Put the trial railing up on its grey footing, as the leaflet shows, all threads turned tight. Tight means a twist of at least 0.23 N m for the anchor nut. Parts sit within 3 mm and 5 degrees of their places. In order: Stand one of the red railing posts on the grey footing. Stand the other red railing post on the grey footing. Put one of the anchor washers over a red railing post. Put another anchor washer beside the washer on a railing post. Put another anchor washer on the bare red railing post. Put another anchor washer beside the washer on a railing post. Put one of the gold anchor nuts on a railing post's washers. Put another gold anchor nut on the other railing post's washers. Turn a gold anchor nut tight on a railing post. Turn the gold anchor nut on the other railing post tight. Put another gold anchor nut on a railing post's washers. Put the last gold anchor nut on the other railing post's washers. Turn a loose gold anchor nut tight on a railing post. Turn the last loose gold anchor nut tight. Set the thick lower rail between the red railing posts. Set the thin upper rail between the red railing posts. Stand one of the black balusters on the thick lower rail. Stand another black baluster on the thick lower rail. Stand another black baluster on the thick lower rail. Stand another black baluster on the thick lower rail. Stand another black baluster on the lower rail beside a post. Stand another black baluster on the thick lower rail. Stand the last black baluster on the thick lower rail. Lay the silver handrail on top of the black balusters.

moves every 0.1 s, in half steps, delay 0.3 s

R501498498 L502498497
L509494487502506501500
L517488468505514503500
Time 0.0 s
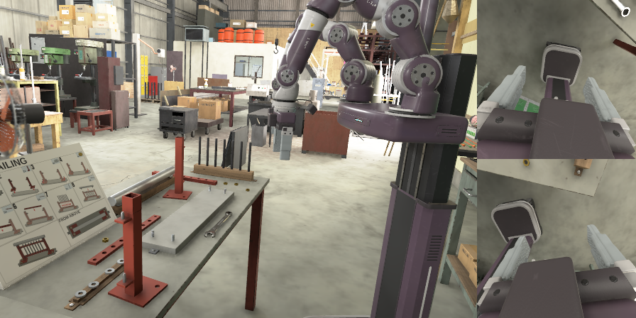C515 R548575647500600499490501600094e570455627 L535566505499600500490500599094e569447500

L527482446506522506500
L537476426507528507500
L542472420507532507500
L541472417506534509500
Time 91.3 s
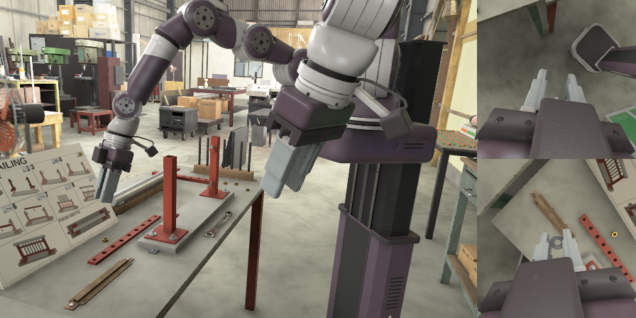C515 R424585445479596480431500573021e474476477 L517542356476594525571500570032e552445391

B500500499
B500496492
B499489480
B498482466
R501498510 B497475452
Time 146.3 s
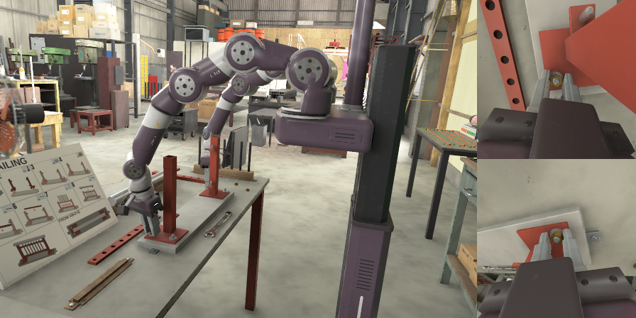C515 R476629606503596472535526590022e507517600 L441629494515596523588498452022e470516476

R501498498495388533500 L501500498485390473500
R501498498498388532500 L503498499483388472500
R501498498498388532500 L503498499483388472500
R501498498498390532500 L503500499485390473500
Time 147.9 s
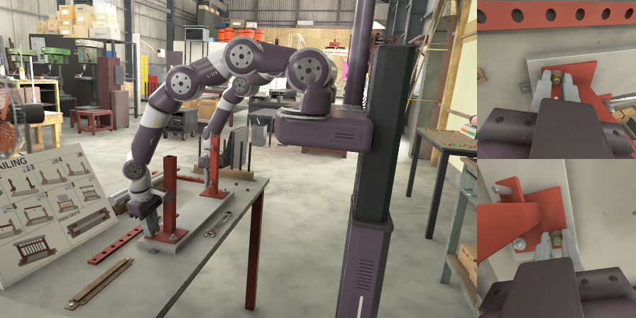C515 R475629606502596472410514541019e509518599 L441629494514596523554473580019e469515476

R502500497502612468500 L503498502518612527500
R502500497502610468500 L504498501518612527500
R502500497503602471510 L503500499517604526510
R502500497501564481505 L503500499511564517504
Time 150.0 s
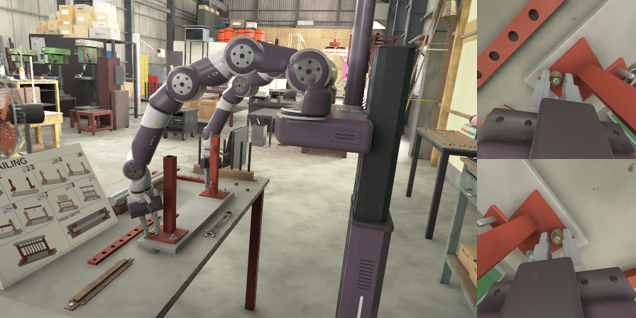C515 R476629606504596472434524571022e508518599 L440629494514596523590478537023e469515476

R501498498498438518500
R503498499
hold
R503498499500508500500 L503498499502508501500
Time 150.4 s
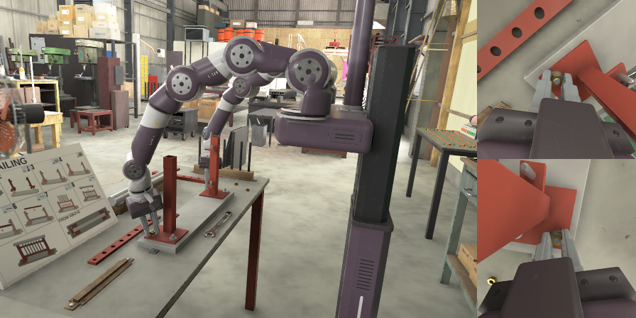C515 R476629606503596472400501493017e509519599 L440629494514596523587477544019e469515476

R503498499502540489500 L503498499506540509500
R503498499503568481500 L503498499511566517500
R503498499501550484500 L503498499508548513500
R503498499500520493500 L504500498502516504500
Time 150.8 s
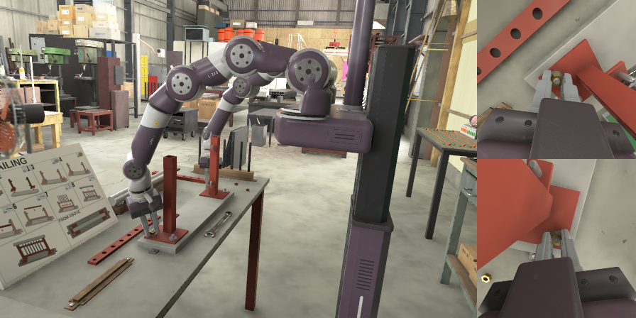C515 R476629606503596471400502495016e509519599 L440629494514596523590478537019e469515476

hold
hold
L503498499500500500500
hold
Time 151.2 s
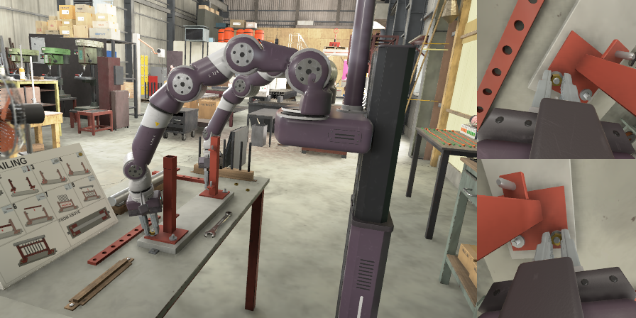C515 R475629606502596472403510524017e509519599 L440629494514596524598484509018e469515476

hold
hold
L503498499500500500510
L503498499500500500504
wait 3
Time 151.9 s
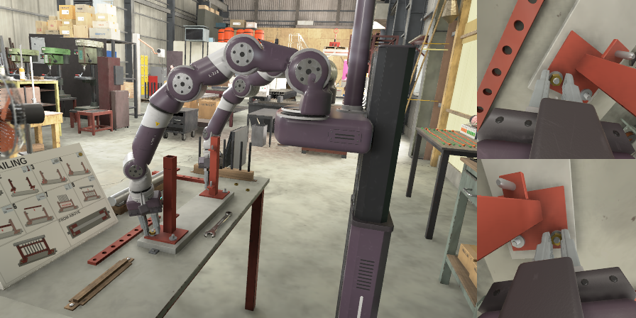C515 R475629606503596472403510524017e509519599 L441629494514596524598484509028e469515476

hold
L501498498506538509500
L503500499511570517478
L503500499507550512500
L503498499502518504500
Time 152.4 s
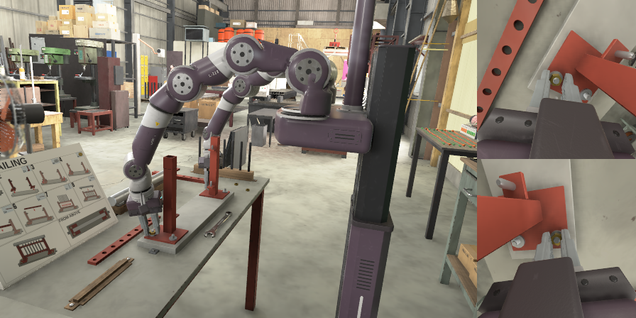C515 R475629606503596472403510524017e509519599 L441629494514596524599485505022e469515476

hold
L503498499502502501500
L503498499504518505500
L503498499504532508500
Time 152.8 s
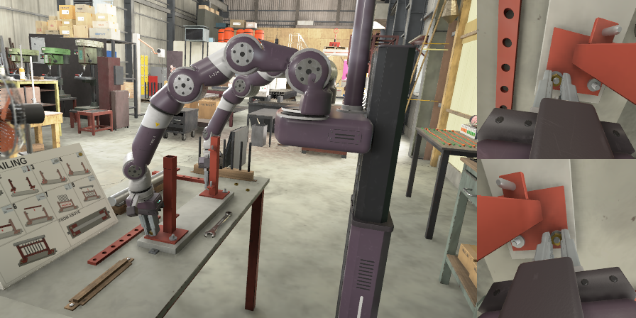C515 R475629606503596472403510524017e509519599 L441629494514596523596492474016e470516476

L503498499503524507500
hold
hold
L503498499500500500510
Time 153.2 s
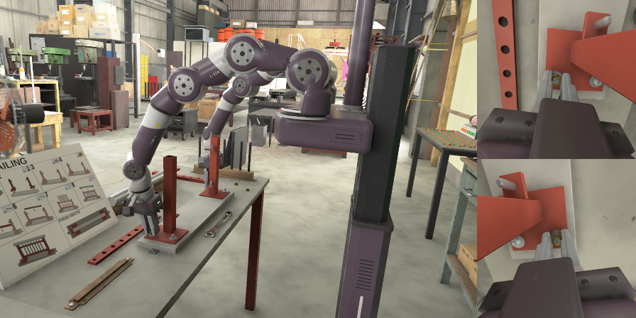C515 R475629606503596472403510524017e509519599 L441629494514596523591496460016e470516476

L503498499500500500506
hold
L500498500
hold
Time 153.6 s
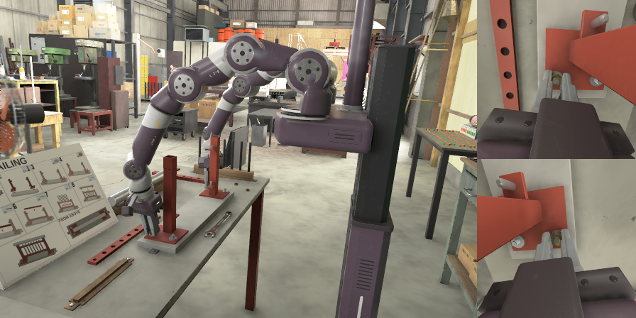C515 R475629606503596472403510524017e509519599 L441629494514596523591497458025e470516476

hold
hold
L503498499494462491500
L503498499489424481500
L503498499487414479500
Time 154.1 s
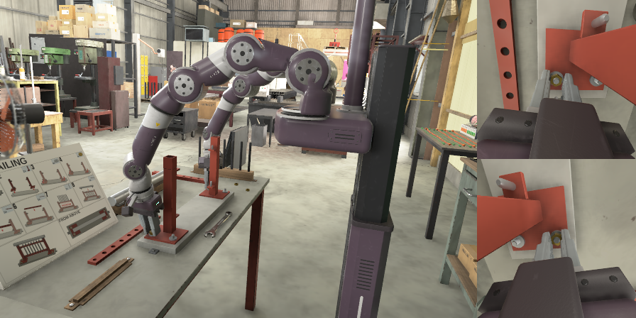C515 R475629606503596472403510524017e509519599 L441629494514596523591497458022e470516476

L501498498487414479500
L503498499486414478500
L503498499487418479478
L503498499493450488500
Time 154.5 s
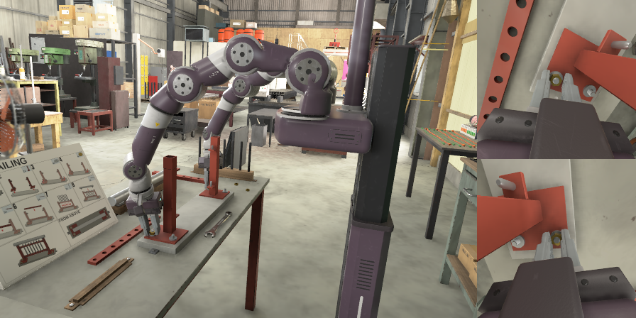C515 R475629606503596472403510524017e509519599 L441629494514596524599487495022e470515476

L503498499498484496500
hold
L504498501500504500500
L504498501503520502500
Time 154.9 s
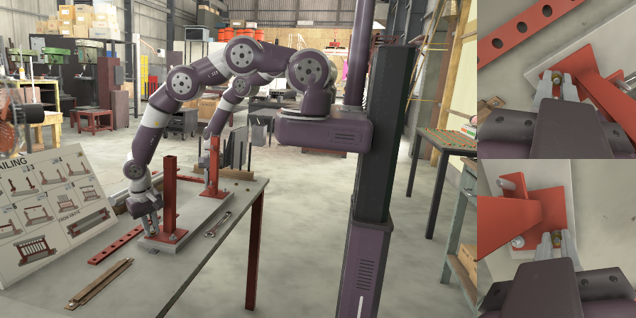C515 R475629606503596472403510524017e509519599 L440629494514596523579475555017e469515476

L504500501506534506500
L504500501506524506500
hold
L503500499500504500500
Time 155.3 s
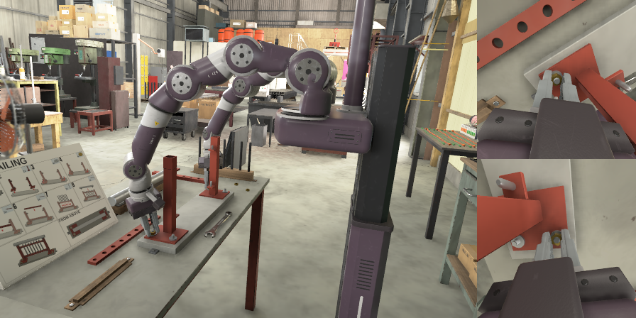C515 R475629606503596472403510524017e509519599 L440629494514596523582476552017e469515476

hold
hold
L503500499506534509500
L503500499510562514500
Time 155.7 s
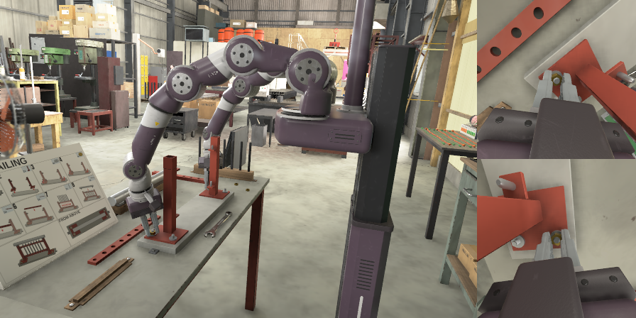C515 R475629606503596472403510524017e509519599 L440629494514596523588477542017e469515476

L503500499508546510500
hold
hold
hold
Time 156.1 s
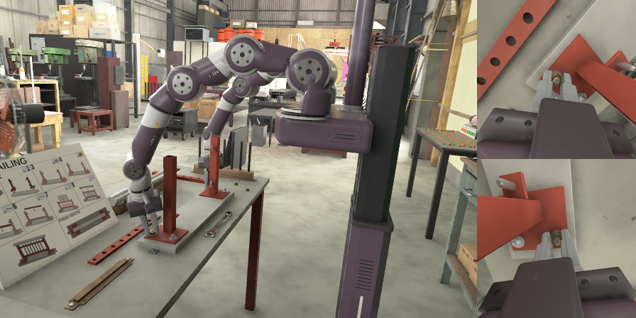C515 R475629606503596472403510524017e509519599 L440629494514596523594480527017e469515476

R504498498499500497510 L503500499500504500510
R504498498499500497507 L503500499500502500507
hold
hold
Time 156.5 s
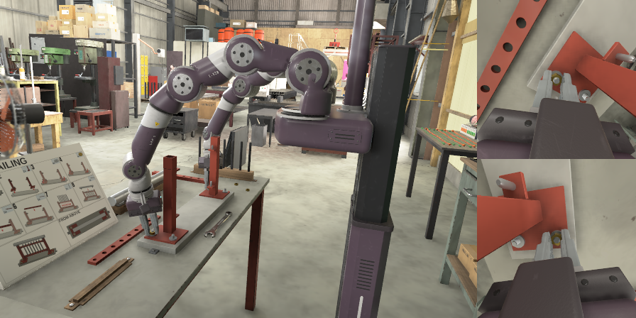C515 R475629606503596472403510524017e509519599 L440629494514596524597482514017e469515476

hold
hold
R508470503501502503500 L503472499
R516438506501506503500 L503440499
R533412512502510501500 L503410499
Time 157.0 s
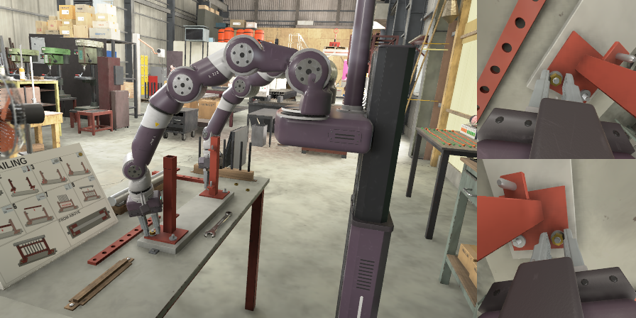C515 R476629606504596472404511524024e509519599 L441629494515596523597482514024e469516476

R549398516501514503500 L503390499
R560392521501518503500 L503382499500502500500
R567396523501520503500 L503382499
R568398524501522503500 L500380500
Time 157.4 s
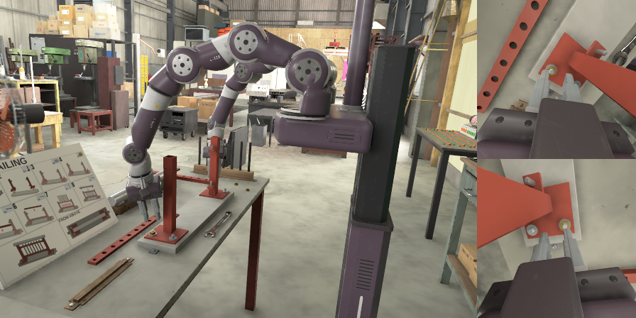C515 R481615608500596473405508530024e510505601 L441615494514596524598483514024e469504476

R571400523498522503500 L503380499
R569400522498522503500 L509382497
R569400522498522503500 L521386494
R571400523498522503500 L550414486
